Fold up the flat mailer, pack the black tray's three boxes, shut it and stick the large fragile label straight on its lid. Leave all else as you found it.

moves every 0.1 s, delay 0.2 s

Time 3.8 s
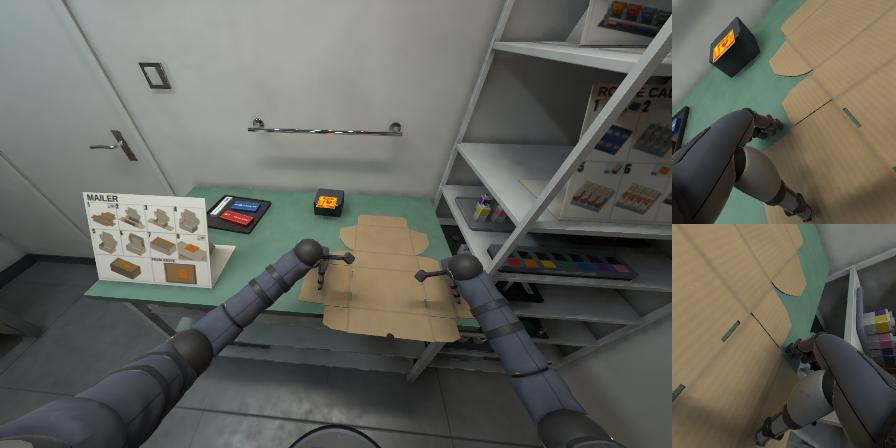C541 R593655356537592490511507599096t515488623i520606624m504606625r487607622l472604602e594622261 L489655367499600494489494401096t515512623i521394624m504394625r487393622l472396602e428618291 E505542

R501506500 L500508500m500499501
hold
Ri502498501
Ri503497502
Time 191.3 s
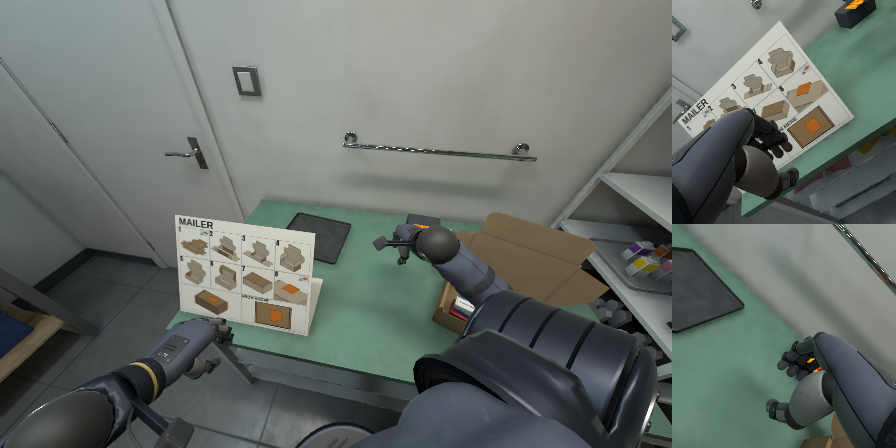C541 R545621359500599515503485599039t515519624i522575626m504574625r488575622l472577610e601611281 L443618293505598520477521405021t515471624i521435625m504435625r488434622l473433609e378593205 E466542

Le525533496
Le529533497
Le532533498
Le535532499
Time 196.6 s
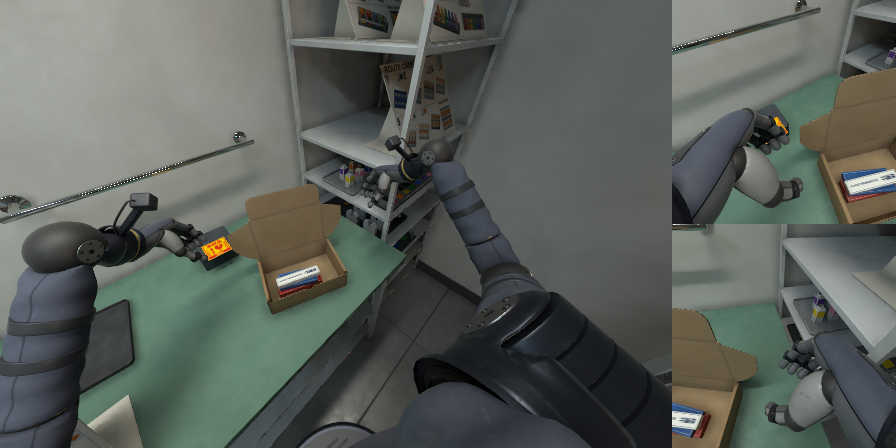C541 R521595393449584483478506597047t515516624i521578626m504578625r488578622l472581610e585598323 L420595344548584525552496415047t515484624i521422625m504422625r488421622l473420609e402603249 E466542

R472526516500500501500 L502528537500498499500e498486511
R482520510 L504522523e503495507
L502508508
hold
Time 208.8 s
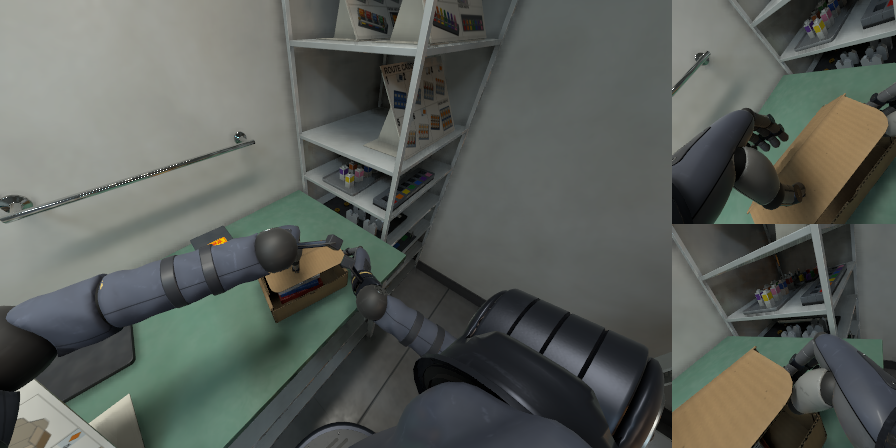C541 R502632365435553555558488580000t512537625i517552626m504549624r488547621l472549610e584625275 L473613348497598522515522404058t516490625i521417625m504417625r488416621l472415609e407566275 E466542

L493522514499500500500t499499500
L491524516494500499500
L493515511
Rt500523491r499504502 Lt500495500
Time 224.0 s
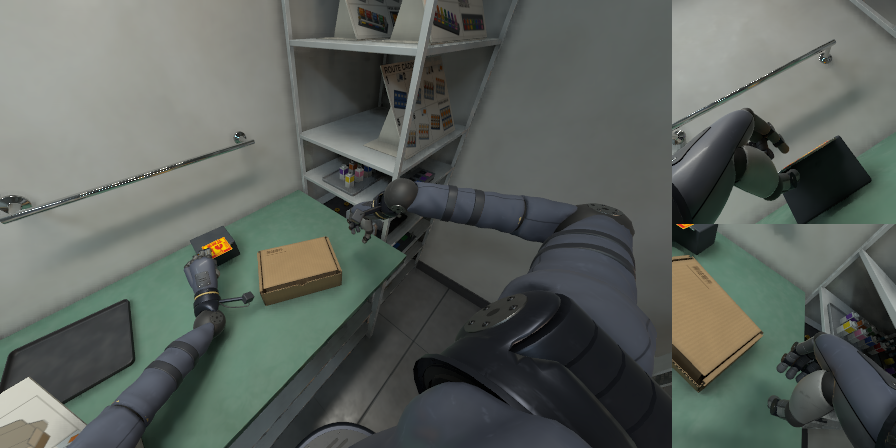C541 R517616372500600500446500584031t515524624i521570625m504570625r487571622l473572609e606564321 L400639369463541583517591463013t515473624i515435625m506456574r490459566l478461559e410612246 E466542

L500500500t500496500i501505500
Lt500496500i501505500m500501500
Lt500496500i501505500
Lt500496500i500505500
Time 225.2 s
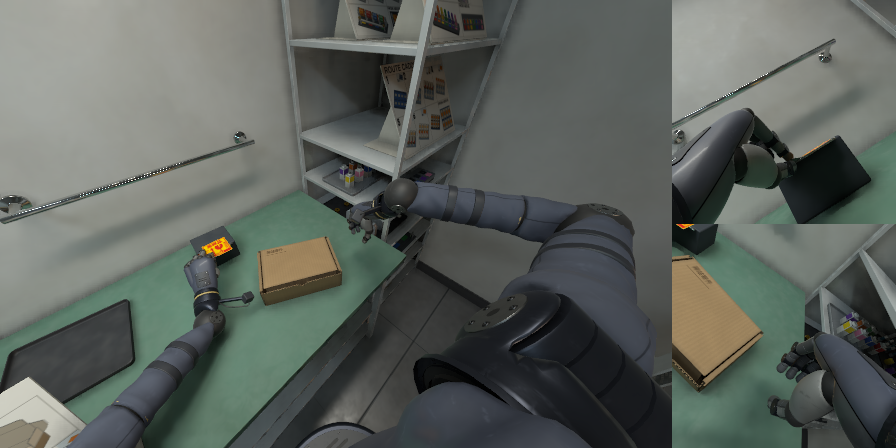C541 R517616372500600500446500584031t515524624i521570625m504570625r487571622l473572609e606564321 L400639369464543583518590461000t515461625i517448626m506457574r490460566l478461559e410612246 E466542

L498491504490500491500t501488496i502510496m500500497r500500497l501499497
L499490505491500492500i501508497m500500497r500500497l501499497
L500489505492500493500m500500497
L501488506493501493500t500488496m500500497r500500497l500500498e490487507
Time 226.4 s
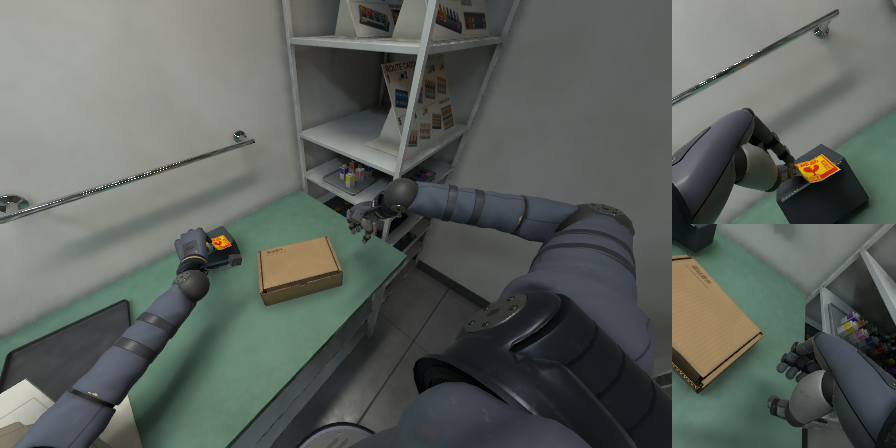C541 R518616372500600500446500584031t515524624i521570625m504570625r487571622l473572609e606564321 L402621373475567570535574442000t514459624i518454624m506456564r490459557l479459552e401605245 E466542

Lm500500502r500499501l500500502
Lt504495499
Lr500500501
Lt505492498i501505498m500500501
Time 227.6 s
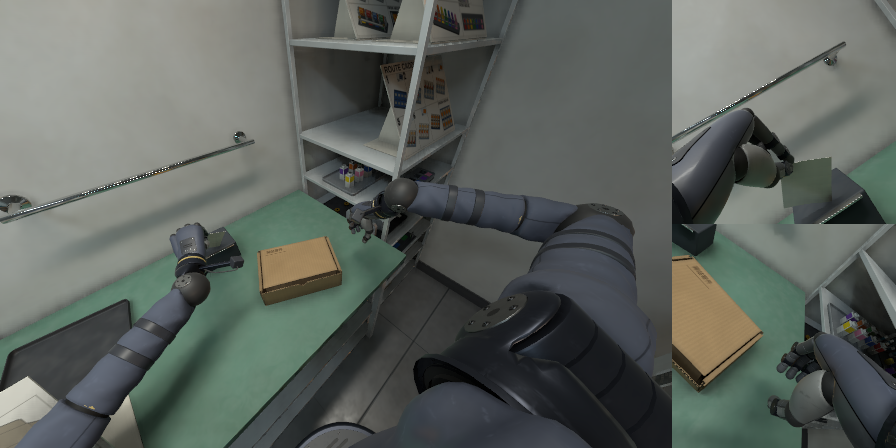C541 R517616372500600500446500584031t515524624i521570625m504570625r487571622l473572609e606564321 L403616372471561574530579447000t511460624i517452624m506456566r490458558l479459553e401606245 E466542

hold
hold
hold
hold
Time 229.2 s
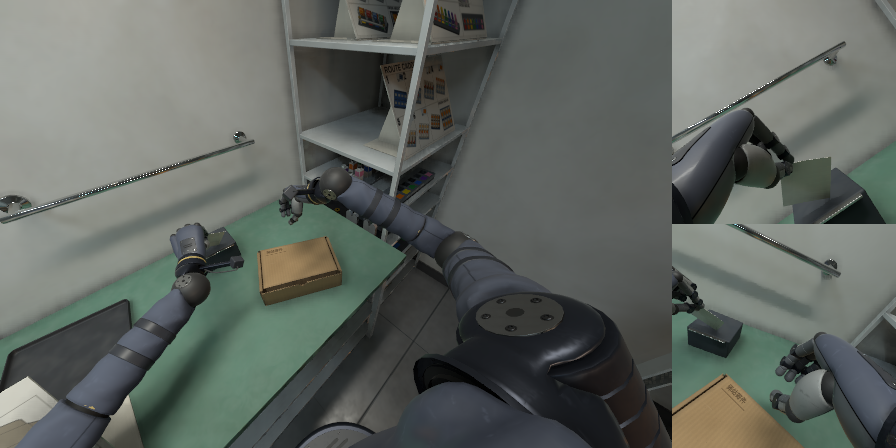C541 R461605379464593499442478578020t515530624i521565625m504565625r487567622l473568609e564595336 L403616372471561574530579447000t511460624i517452624m506456567r490459559l478460554e401606245 E466542

R438506504501497513500
R442508503501498512500
R451510501501498509500
R460515501501499505500
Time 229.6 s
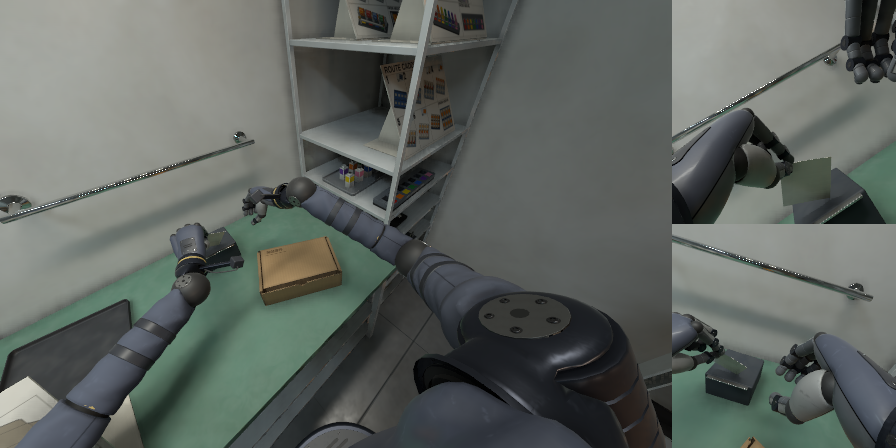C541 R430607381445583496443465574022t515528624i521566625m504565625r487567622l473568609e538602335 L403616372471561574530579447000t511460624i517452624m506456567r490459559l478460554e401606245 E466542

R470524500
R478530499500501501500
R488523500
hold
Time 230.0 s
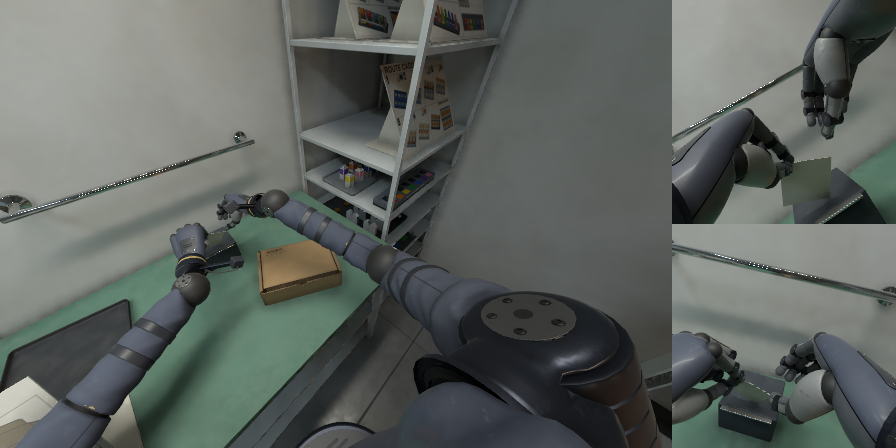C541 R413614381440580496443461573022t515528624i521566625m504565625r487567622l473568609e526604331 L403616372471561574530579447000t511460624i517452624m506456567r490459559l478460554e401606245 E466542

hold
hold
hold
hold
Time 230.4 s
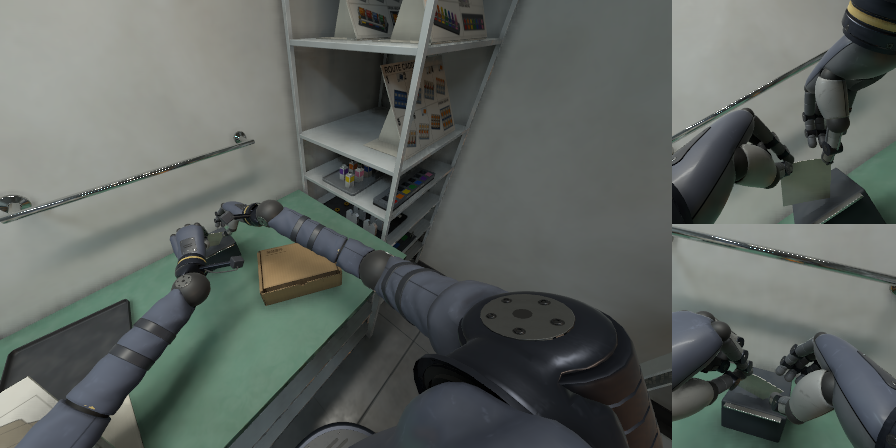C541 R411618381440580496444461573022t515528624i521566625m504565625r487567622l473568609e525604331 L403616372471561574530579447000t511460624i517452624m506456567r490459559l478460554e401606245 E466542

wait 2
R496506500
R490513500
R487516499
R489514499
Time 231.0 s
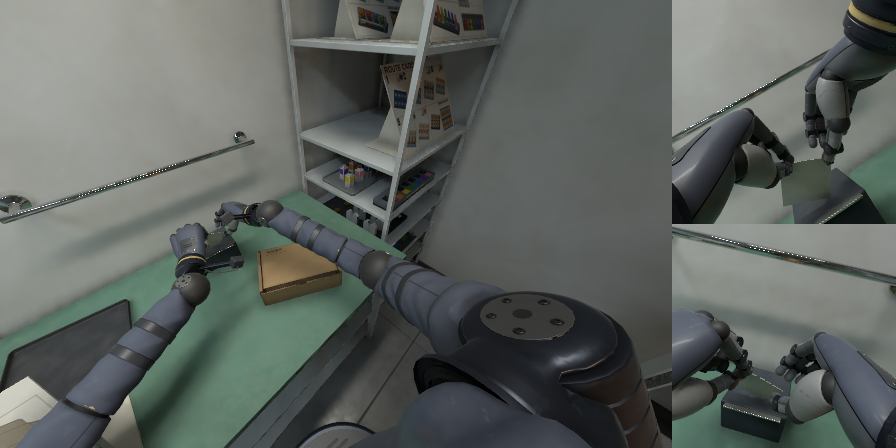C541 R410620381440580496444461573022t515528624i521566625m504565625r487567622l473568609e523604330 L403616372471561574530579447000t511460624i517452624m506456567r490459559l478460554e401606245 E466542

R494508499
R498502500
R500500500
hold
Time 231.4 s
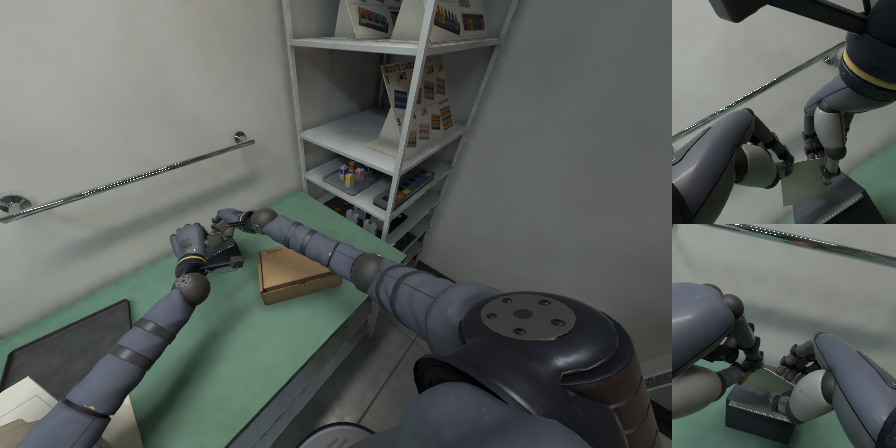C541 R406625381440580496444461573022t515528624i521566625m504565625r487567622l473568609e520604329 L403616372471561574530579447000t511460624i517452624m506456567r490459559l478460554e401606245 E466542

hold
Rt500504500i500495500m500495500r500495500l500495500
hold
Ri500495500m500494500r500495500l500494500
Rt500503501i500494500m500494500r500495500l500494500
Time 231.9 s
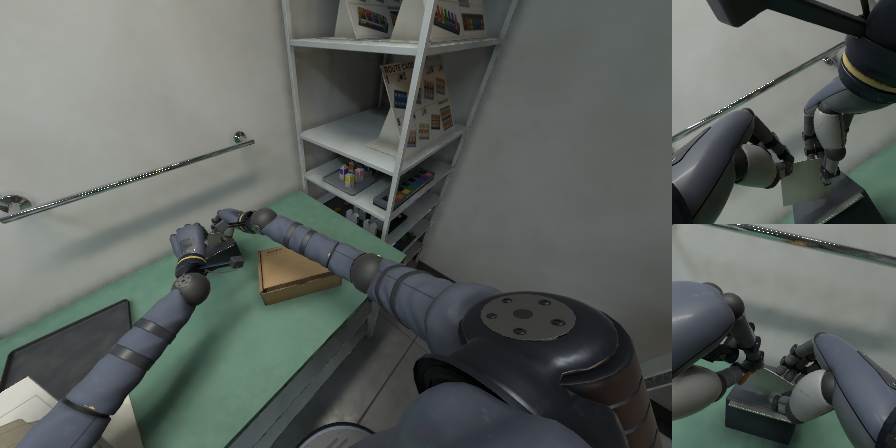C541 R406625381440580496444461573021t515529624i521565625m504565626r487566622l473567610e520605329 L403616372471561574530579447000t511460624i517452624m506456567r490459559l478460554e401606245 E466542

Rt500503500i500495500m500495500r500495500l500494500
Rt500504500i500494500m500494500r500495500l500494500
Rt500506500i500494500m500494500r500495500l500494500
Ri500494500m500495500r500495500
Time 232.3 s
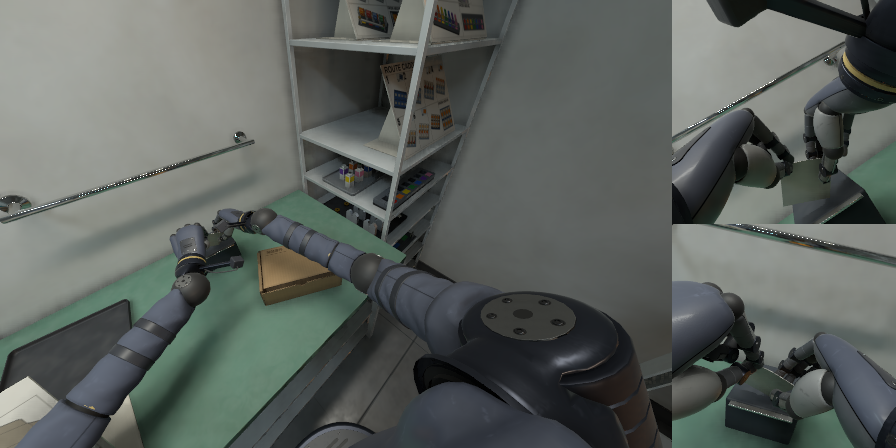C541 R406625381440580496444461573008t515534625i521557626m504556626r487558622l473559610e520605329 L403616372471561574530579447000t511460624i517452624m506456567r490459559l478460554e401606245 E466542

Rt500505500r500495500
Rt500506500
Rt500504499i500497499m500498499r500494500l500495500
Rt501508497i499494498m500497498
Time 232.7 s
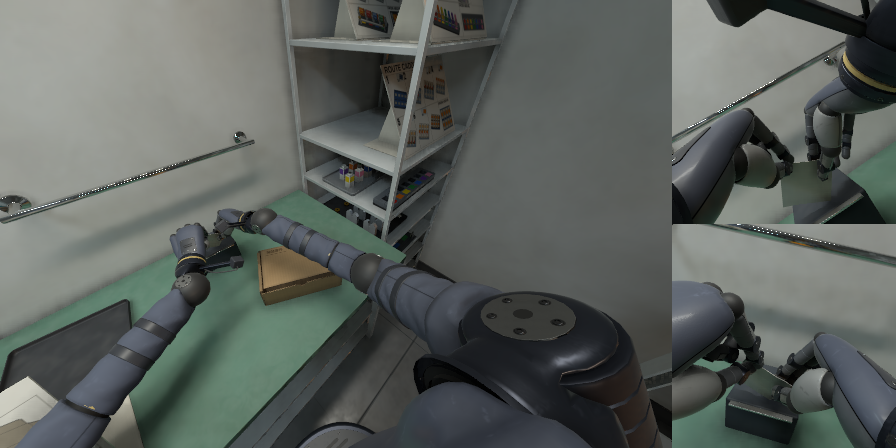C541 R406625381440580496444461573000t515538625i521552626m504552626r487553622l473554610e520605329 L403616372471561574530579447000t511460624i517452624m506456567r490459559l478460554e401606245 E466542

Rt501512495i499492497m500495498
Rm500496498
Rt501513496i499492497m501495498
Rt501512496
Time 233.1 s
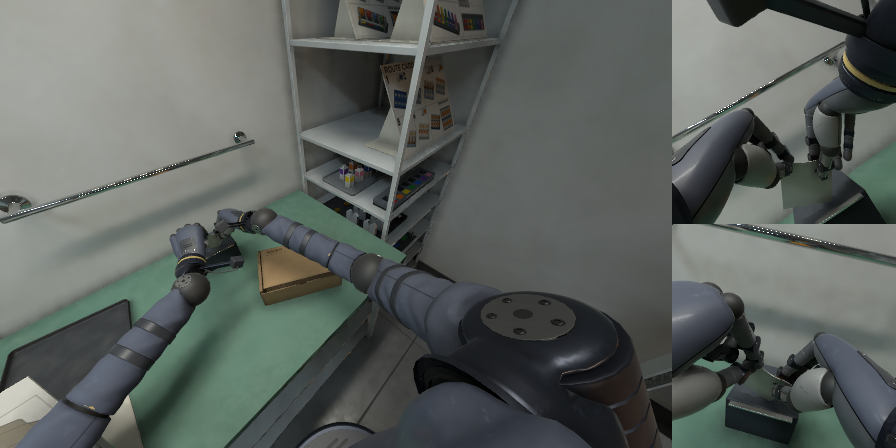C541 R406625381440580496444461573000t515539624i521551626m504551626r487547622l473549610e520605329 L403616372471561574530579447000t511460624i517452624m506456567r490459559l478460554e401606245 E466542

hold
hold
Lt505491498i501507497
Lt505497499i500501499m500501502r500500502l501500502
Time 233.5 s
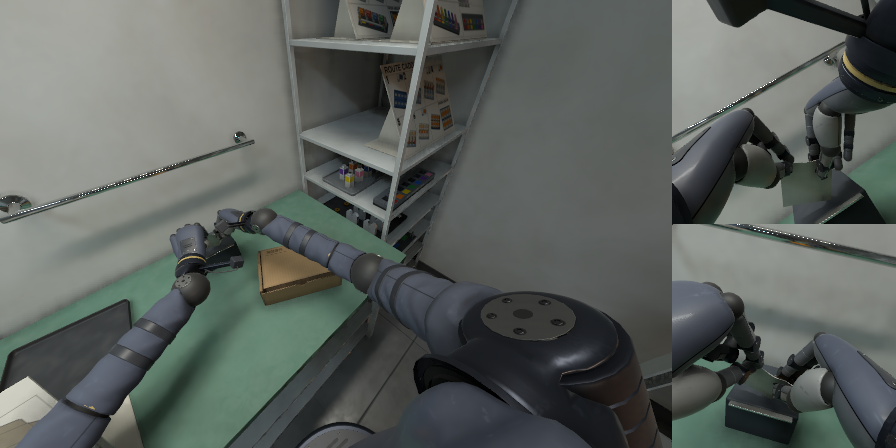C541 R406625381440580496444461573000t515540624i521551626m505551626r487547622l473549610e520605329 L403616372471561574530579447000t511460624i517452624m506456567r490459559l478460554e401606245 E466542

Lt505505500i499490501m500501505r500502503l500500503
Lt505511500i498485501m500500506r500503504l500500503
Lt504511500i498485501m500500506r500502503l500500503
Lt501509500m500500502r500500502
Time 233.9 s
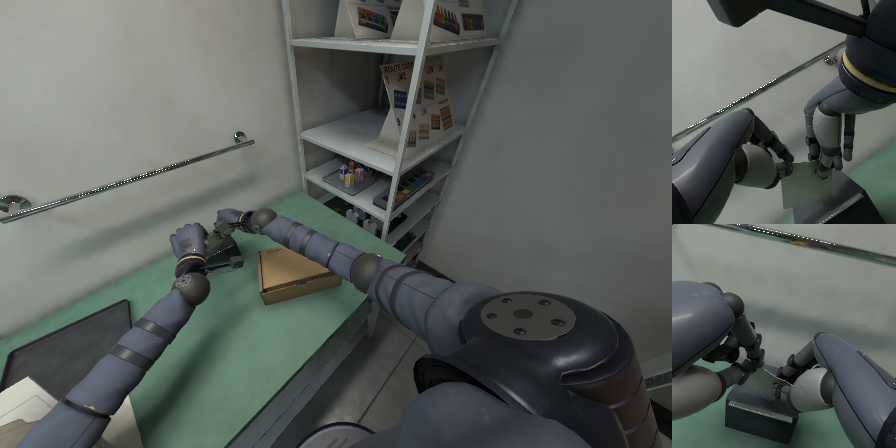C541 R406625381440580496444461573000t515540624i521551626m505551626r487547622l473549610e520605329 L403616372471561574530579447000t511460624i517450625m506457569r490459561l478460555e401606245 E466542

Lt500506500m500500501
Lr500499501
L501497497r500499501
L504488489r500499501
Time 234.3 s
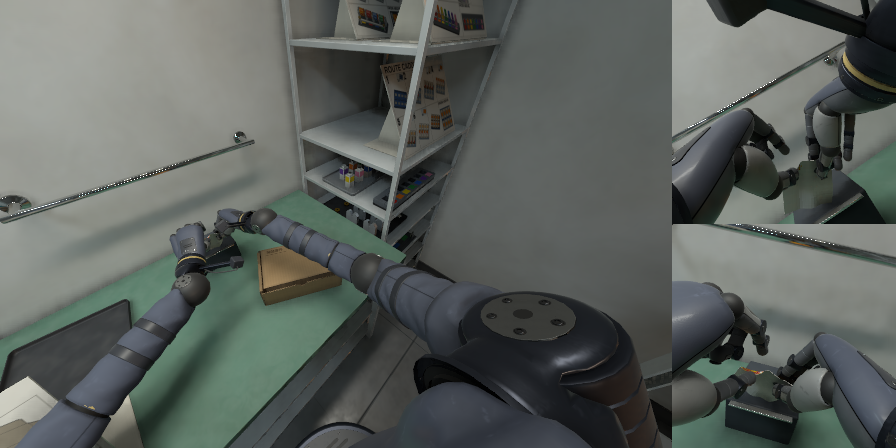C541 R406625381440580496444461573000t515540624i521551626m505551626r487547622l473549610e520605329 L403616372471561574530579447011t515472624i515436625m506456574r490461564l478460558e401606245 E466542

R502497501 L506481483t500500501r500499501l500501501
R509487507500501500500 L505486487t500498500r500500501
R518478513501504499500e514495509 Lt500497500l501501501
R532480513502512497500
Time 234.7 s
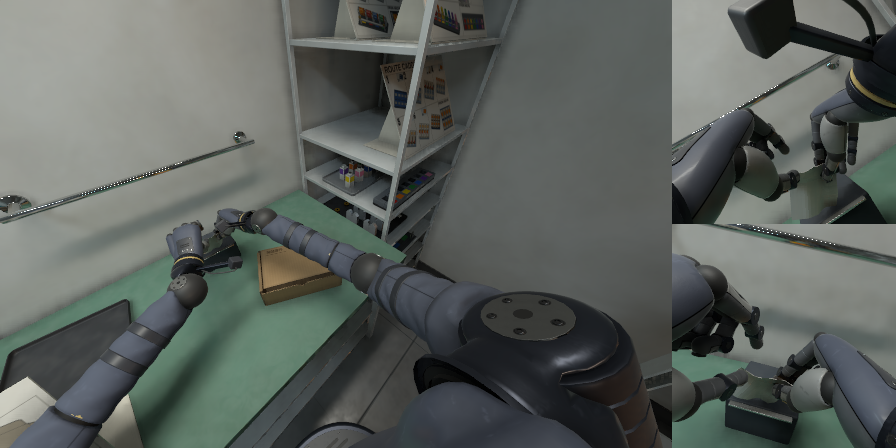C541 R406625381440580496444461573000t515540624i521551626m505551626r487547622l473549610e520604329 L404611367471561574530579447013t515474624i515436626m506456574r490460565l478460559e399606242 E466542

R545486510504521496500
R553490507506525495500
R557492504507525494500
R558497499507522493500
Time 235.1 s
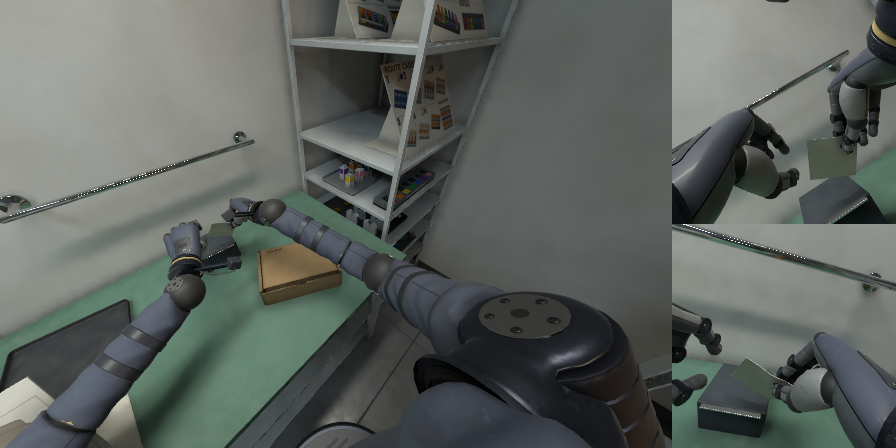C541 R419617386443582509456461581000t515540624i521551626m505551626r487547622l473549610e528608328 L404610366471561574530579447011t515471624i515436626m506456574r490460566l479461560e398606241 E466542

R558500493508519492500
R556501488509516492500
R555501483510514492500e535512484 L502498500499500500500
R552504475515509492500e544511480 L511489503492504497500
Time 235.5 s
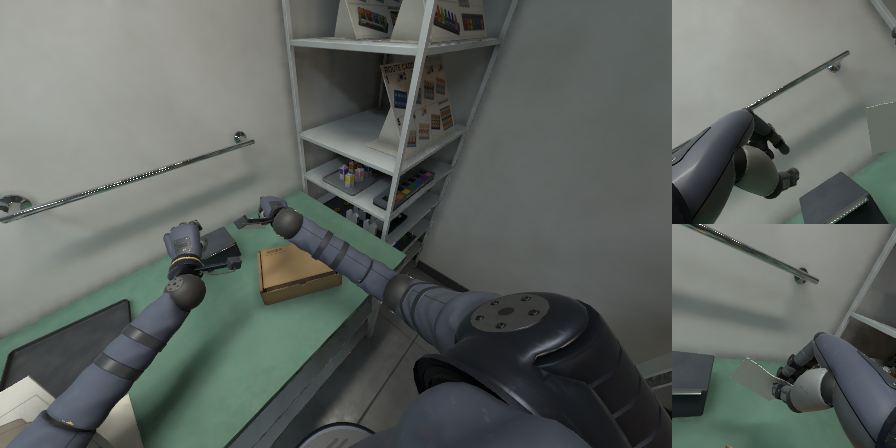C541 R448615387460584537482453586000t515540624i521551626m505551626r487547622l473549610e543618319 L404610366471561574530579447010t515471624i515436626m506456574r490460566l479461560e398606241 E466542

R549508468520504492500e552510472 L523479506483508495500
R541513466523502494500e551509466 L535482503477511494500
R532516467524500497500 L544495499474512493500
R523523471525497501500e541502467 L545505496474512492500e499469524
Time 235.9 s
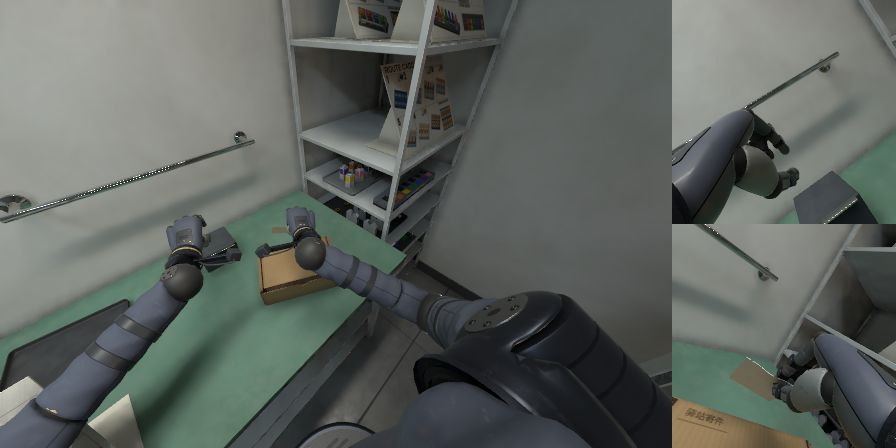C541 R468616378473577558486438577000t515540624i521551626m505551626r487547622l473549610e559622312 L409606368478570567530571436010t515471624i515436626m506456574r490460566l479461560e395599245 E466542

R515529476526494505500e534498475 L544507495475512492500e504473524
R507524483519494505500e520498485 L543510494476512492500e510478525
R502512491 L544513494475512492500
L543515494475512492500
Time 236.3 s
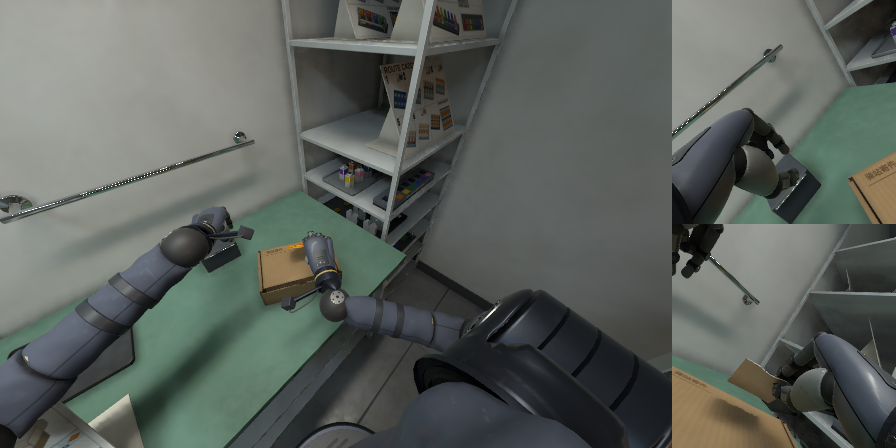C541 R479623367470550581486414548000t515540624i521551626m505551626r487547622l473549610e576623299 L429607365496592539522539411010t515471624i515436626m506456574r490460566l479461560e394586256 E466542

L541516493475512493500
L529512494482508495500
L513505497
L502501499
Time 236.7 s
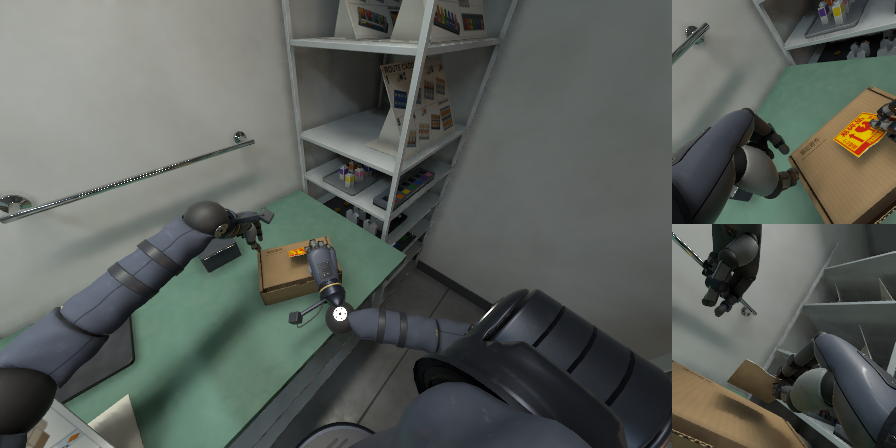C541 R479626365467544584487410542000t515540624i521551626m505551626r487547622l473549610e578623297 L448614361510599502507502400010t515471624i515436626m506456574r490460566l479461560e403580267 E466542

L499499499500500499500
hold
hold
hold
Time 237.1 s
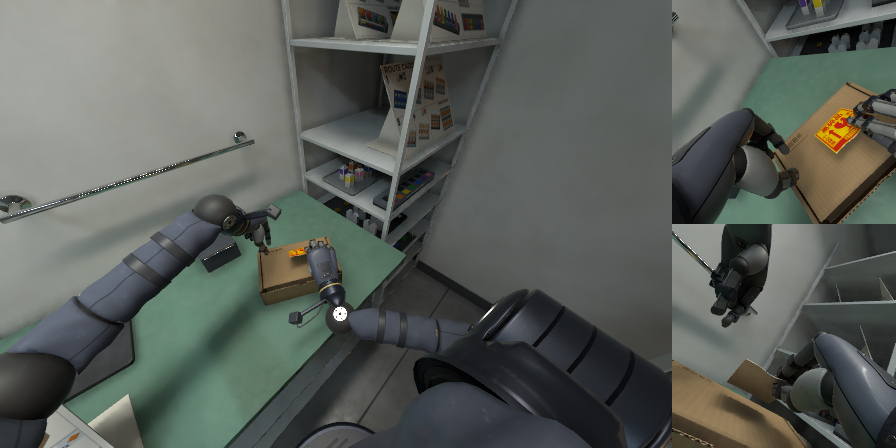C541 R479626365467544583487410542000t515540624i521551626m505551626r487547622l473549610e578623297 L451615360513599495504495400010t515471624i515436626m506456574r490460566l479461560e406579269 E466542

L500500500
hold
R499500499
hold
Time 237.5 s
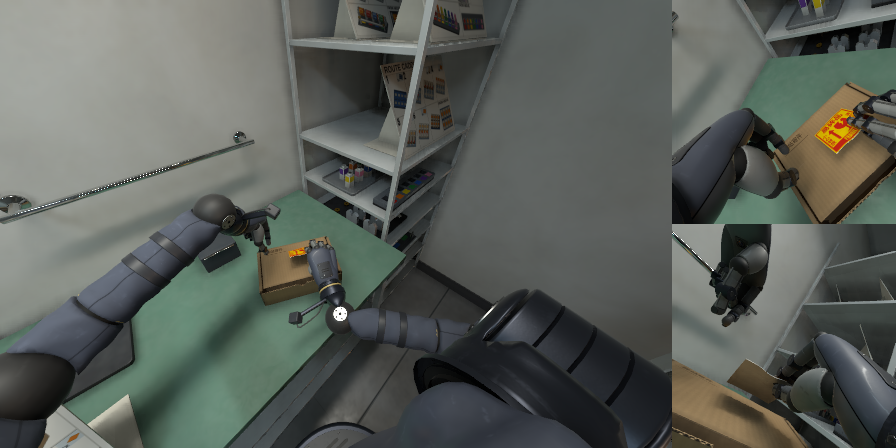C541 R479626365467544583487410542000t515540624i521551626m505551626r487547622l473549610e578623297 L451615360513599495504495400010t515471624i515436626m506456574r490460566l479461560e405579269 E466542

hold
hold
Lt500502501i500496501m500500502
Lt499512502i500486502m499500514r500501506l500500502
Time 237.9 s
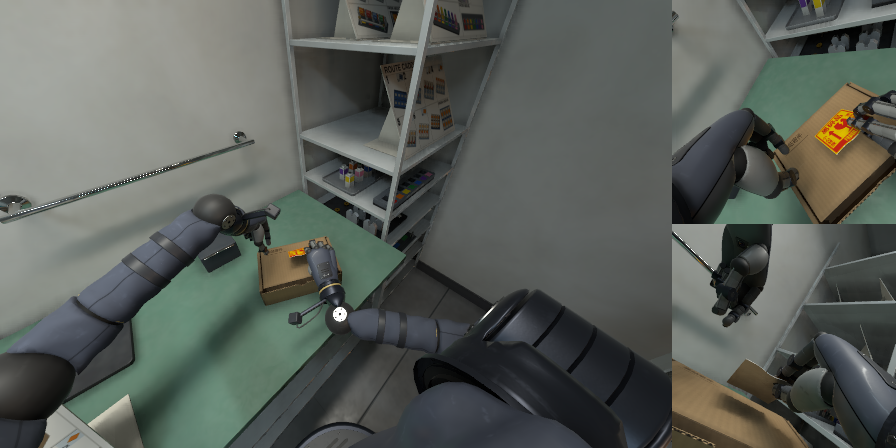C541 R479626365467544583486410542000t515540624i521551626m505551626r487547622l473549610e578623297 L451615360513599495504495400010t515471624i515435626m506456574r490460566l479461560e405579269 E466542

Lt499527502i502473502m498484537r499497529l501503517
Lt500532499i502467498m497453547r497470552l498485542
Lt501530496i505473496m499441535r497439548l493451545
Li505484496m500452515r499441527l492437526
Lm501480501l493451504
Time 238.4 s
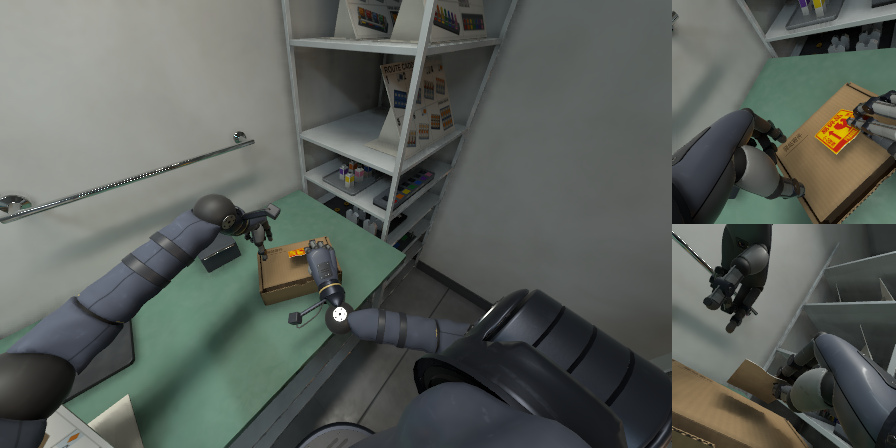C541 R479626365467544583487410542000t515540624i521551626m505551626r487547622l473549610e578623297 L451615360513599495504495400053t514494627i516410628m504443611r489458596l480464579e405579269 E466542

Lm500492500r500483498l500479495
Ll501493497
Ll501495497
hold
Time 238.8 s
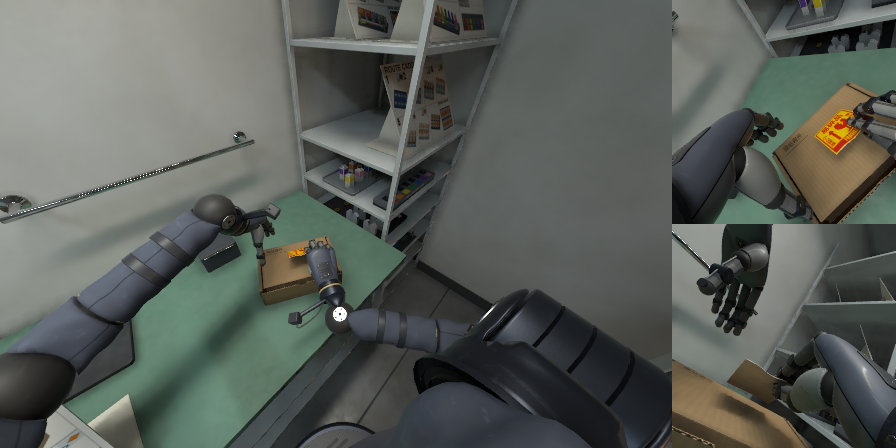C541 R479626365467544583487410542000t515540624i521551626m505551626r487547622l473549610e578623297 L451615360513599495504495400096t515512623i521394624m504397625r488398623l471400605e405579269 E466542

L501502501t500488502i500511502m500505500r500506500l500506503
R500502501500500501500 L505506504500501500500t500482502i500517502m500512500r500512500l500510505
R499503502500501501500 L510510507500502500500r500512500l500510505
R499503502 L511512508500503500500t500488500i500511500m500511500r500512500l500511503
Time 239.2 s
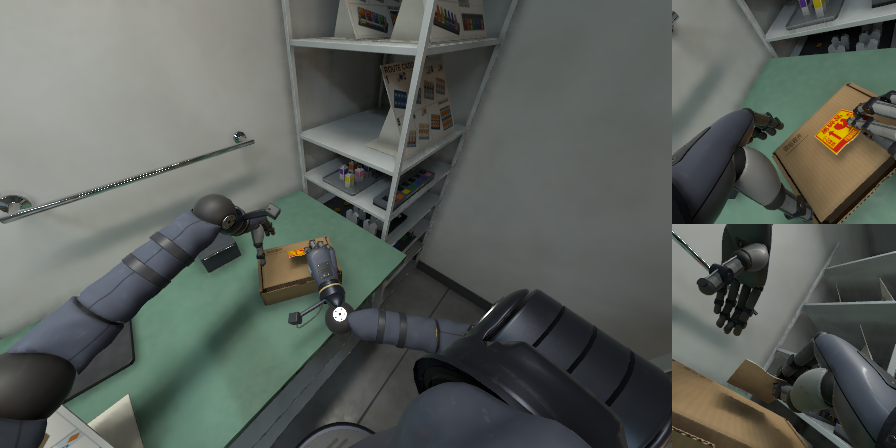C541 R479626365467544583487410542000t515540624i521551626m505551626r487547622l473549610e578623297 L452616361513599495504495400094t515507624i521400625m504396626r487397622l472401605e407580270 E466542

R498503502500501500500 L511512508t500489500i500510500m500511500r500512500l500511502
R498504501500501500500 L510511508500502500500t500487500i500510500m500512500r500512500l500513501
R499504501500501501500 L511510507500502500500t500488500i500511500m500512500r500512500l500511500e509495507
R500505501 L510509505t500490500i500512500m500512500r500512500l500510500e506493506
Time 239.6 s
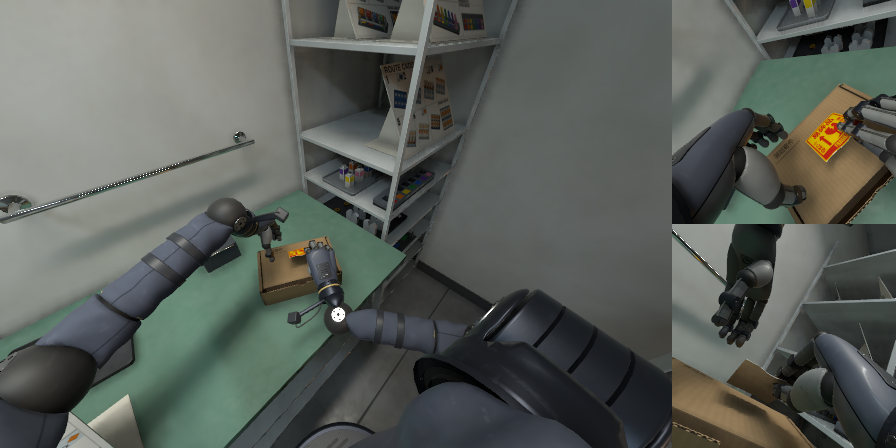C541 R479627366468544584488410542000t515540624i521551626m505551626r487547622l473549610e576624296 L456620363513599495501494400065t515492625i521414626m504410626r487411622l472414609e410581271 E466542

R500507499 L511507505t500491500i500513500m500513500r500512500l500510500e506494505
R501508497 L511508504t500491500i500514500m500513500r500512500l500511500e507496505
R501507496 L510507504t500490500i500507500m500513500r500512500l500510500e507496505
R501507496499500499500 L511507504t500496499i500504499m500505499r500506500l500505500e508497505
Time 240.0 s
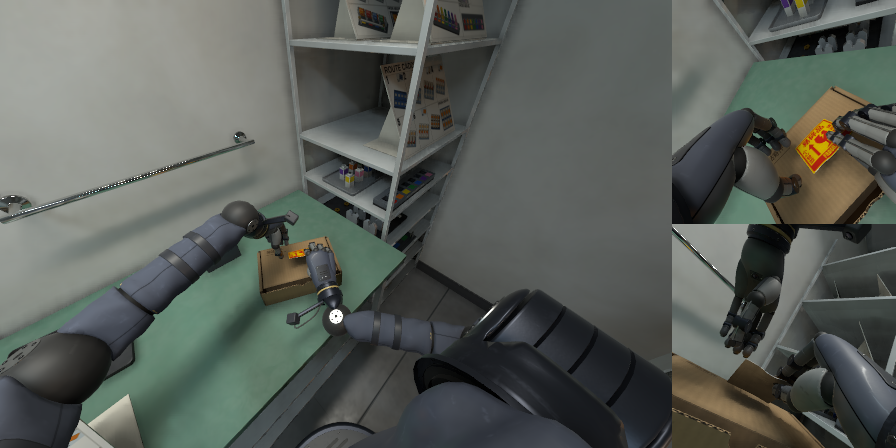C541 R479630366468544584489410542000t515540624i521551626m505551626r487547622l473549610e575624295 L461625366512599494499494400033t515477625i521431626m504427626r487428622l472429610e415578275 E466542

R501507497497500499500 L510507504t500495499i500505499m500502499r500506500l500503500e508496505
R501507498496500499500 L511507504t500497500i500503500m500504500e509497505
R500506498497500499500 L509506503t500497500i500502500m500502500e508498504
R500504499498500499500 L505503502t500501500m500501500e504498502
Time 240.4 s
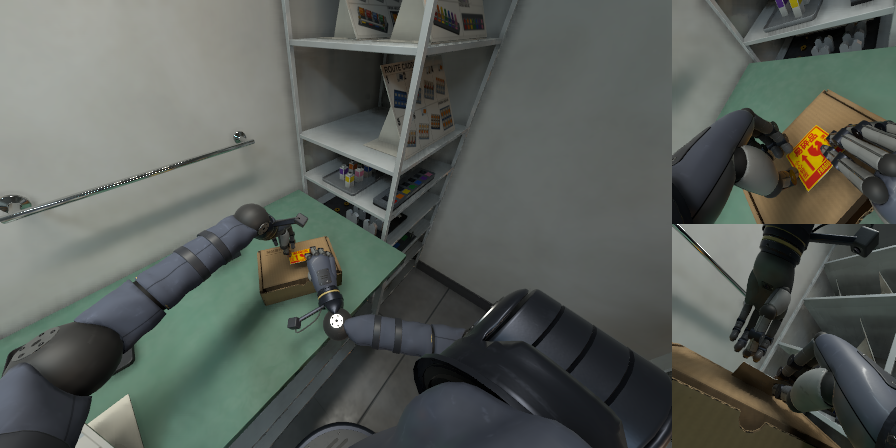C541 R479634364468546583488411545000t515540624i521551626m505551626r487547622l473549610e576625294 L465628368512599494499494400018t515470624i521439625m504435625r487437622l472437610e419577277 E466542

R500501499 Lt500499500m500502500
Lm500502500
hold
L501502500
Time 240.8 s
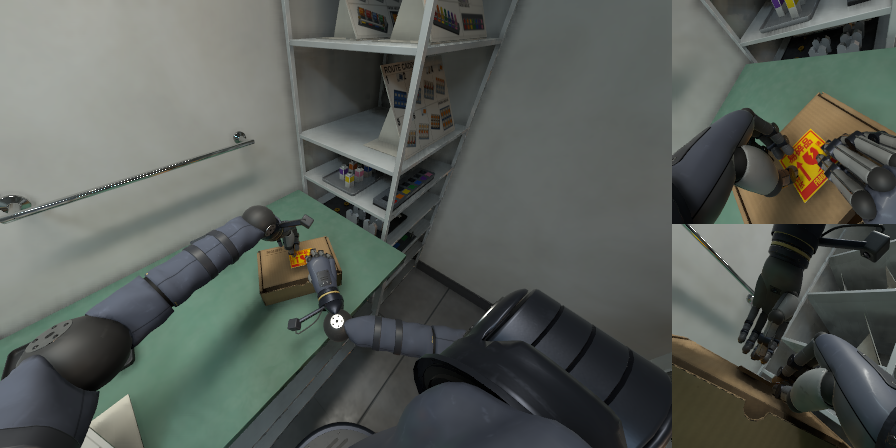C541 R479635364469549582487413547000t515540624i521551626m505551626r487547622l473549610e576625294 L467629369512599494499494400015t515469624i521440625m504437625r487439622l472437610e420576278 E466542

L503509501
L504515501
L502517501
L501515500
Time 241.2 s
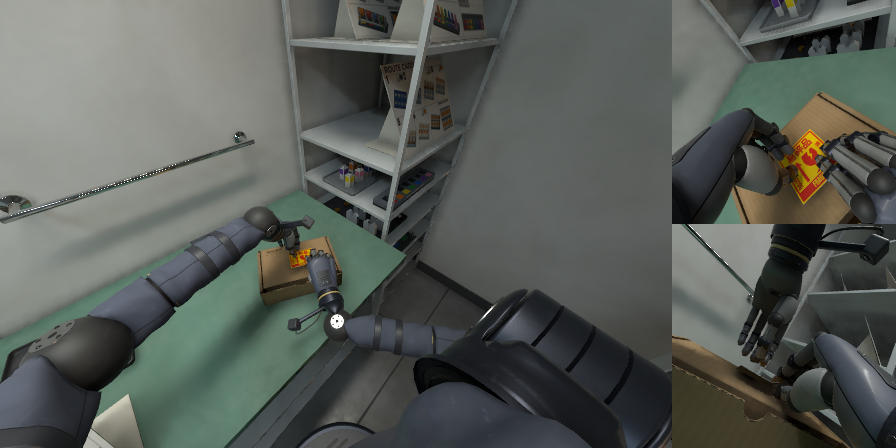C541 R479635364469549582487413547000t515540624i521551626m505551626r487547622l473549610e576625294 L468631369512599494499494400013t516467624i521440625m504439625r487439622l472437610e421577278 E466542

L500509500
L500505499t499500500
hold
Li500498501
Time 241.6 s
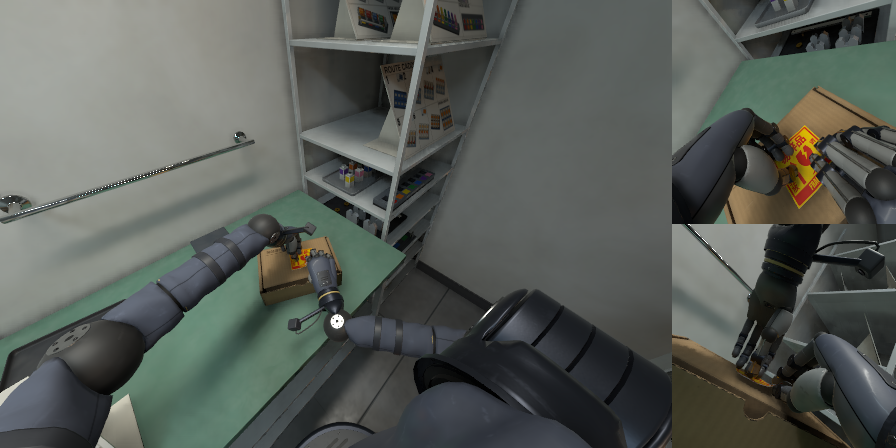C541 R479635364469549582487413547000t515540624i521550626m505551626r487547622l473549610e576625295 L469636370513599495499495400012t515467624i521441625m504440625r487439622l472437610e422580278 E466542

Rt501507498i500496499m500497499 Lm500499501
R500496500t500502500i500499500m500499500 Lt499499500
R501494498t500499500i500501500m500501500r500501500l500501500
R503495493t500498500i500506501m500503500r500503500l500503500 Li499497501
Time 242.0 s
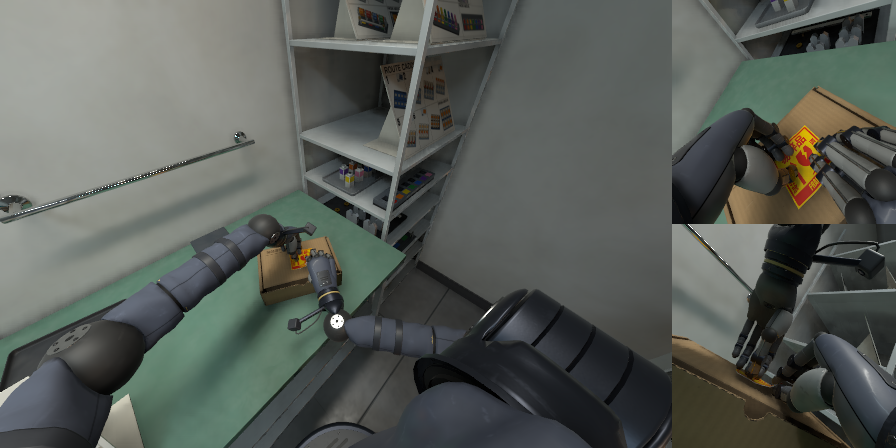C541 R479635364469549582487413547000t515539625i521551626m505551626r487547622l473549610e576625294 L469636370513599495499495400012t515467624i521441625m504440625r487439622l472437610e422580278 E466542

R506497487t500498499i500506501m500504500r500504500l500504500 L500504499500500501500
R508497481t499497499i500510501m500507500r500508500l500506500 Li500496501
R515495477t499493499i500513501m500510500r500513500l500513500
R530486471t498493498m500508499l499512500 Lt500501500i501499500m499497501
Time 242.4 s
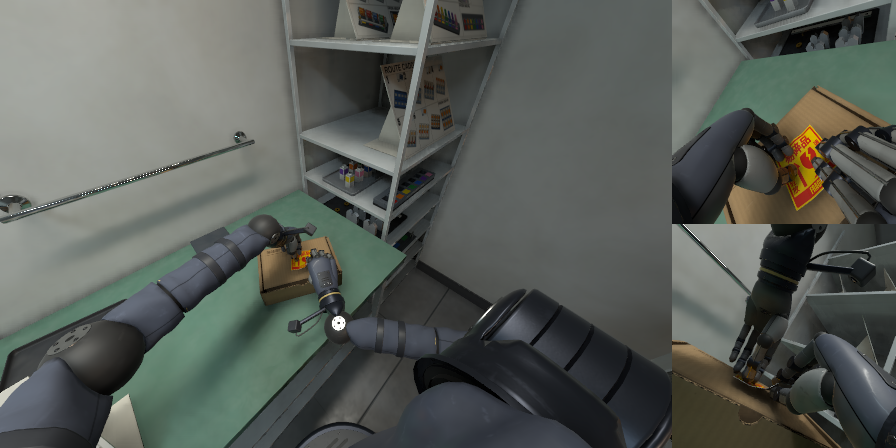C541 R480633361469548582487413547002t516535625i520551626m505553626r487549622l473551610e578625293 L469636370512599495499495400011t515466624i520440625m504441625r487439622l472437610e423580278 E466542

R543479472t499493499i500506500r500508500l500507500e545473492
R549477486i500502499l500504500e549462501 Lm499496502
R552478501e548453509 L499502500i500501500
R556479510500501500500e548440517 Lm500496502
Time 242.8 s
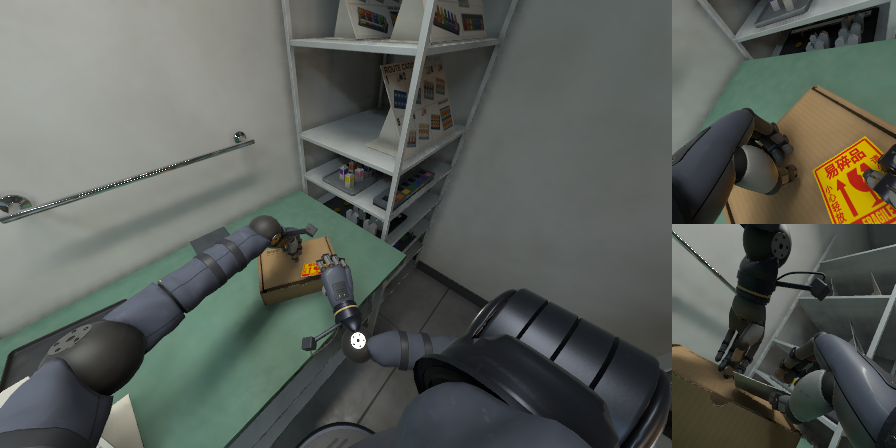C541 R495626349469549582487413547020t515527624i520563626m505563625r487562622l473563610e596614289 L469636370512599495499495400013t514467624i521438626m504441624r487439622l472437610e422580278 E466542

R550481511t500501500e539437521
R528488507
Rt500502500
R500500502 Lm500495503
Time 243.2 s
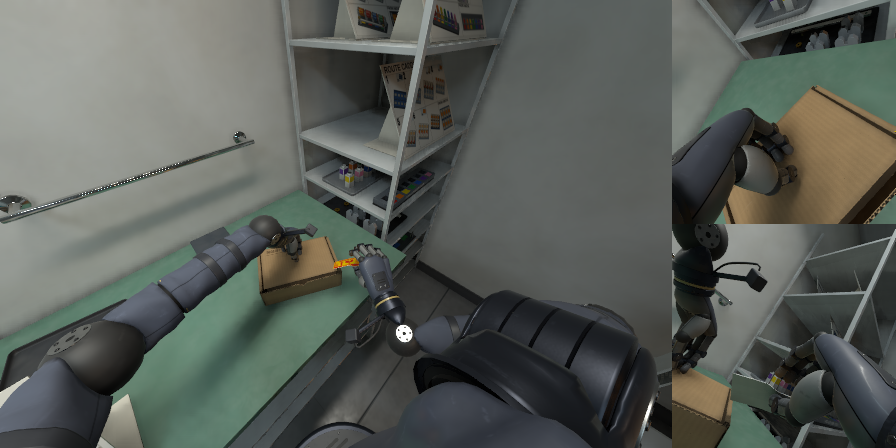C541 R516618352469549582487413547022t515526624i520563625m505563625r487563622l473565610e611591296 L469636370512599495499495400012t514467624i521439626m504441624r487439622l472437610e422580278 E466542

Rt500502501 Lm500494503
hold
Rt500502501
R500501501
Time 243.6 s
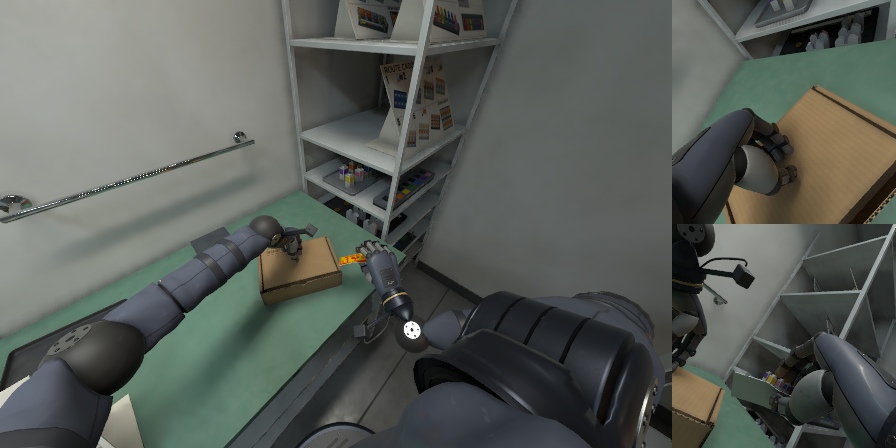C541 R517617352469549582487413547020t515528624i520563625m505563625r487563622l473565610e612591296 L469636370512599495499495400012t514467624i521439626m504441625r487439622l472437610e422580278 E466542

Lm500493503
R500501501t501501500
hold
hold
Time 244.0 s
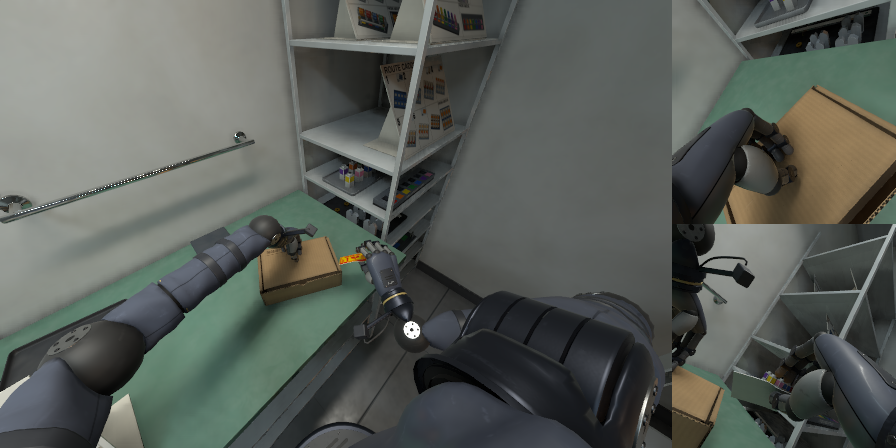C541 R517618352470549582487413547018t515530625i520563625m505563625r487563622l473565610e611591296 L469636370512599495499495400012t514467624i521439626m504441625r487439622l472437610e422580278 E466542

Rt500500499 Lm499492503
R499500501
R490500505500498501500t500499499 L499497500
R479501510500496503500 L498490500
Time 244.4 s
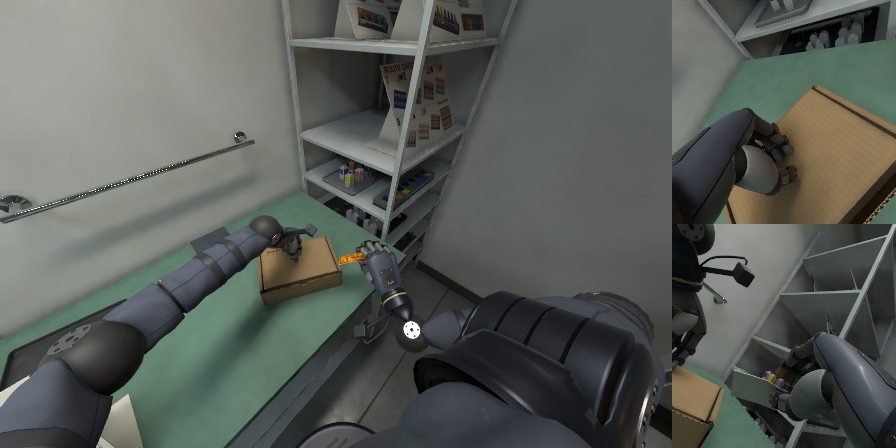C541 R517618353469549582487413547018t515530624i520563625m505563625r487563622l473565610e611591296 L469636370512599495499495400012t514467624i521439626m504440625r487439622l472437610e422580278 E466542

R472501512500495504500 L497485500
R471501511500495503500 L497483499m500504499
R472500511500495503500t499499501 L495483497m501506498
R473501511499494504500 L492484496e488487499
